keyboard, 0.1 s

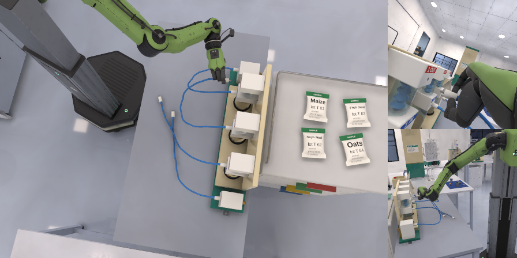R 112 1255 483, 23 71 -67, -5 -67 -74, 3, tips 19 33 106, 18 57 109, 7 45 62, -10 43 55. Base. Camera 1533, -1 97 22, 100 1 0

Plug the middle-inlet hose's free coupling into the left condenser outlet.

> d2 r1 s2 e1 x3 thumb 0 2 -2 index 1 -2 -2
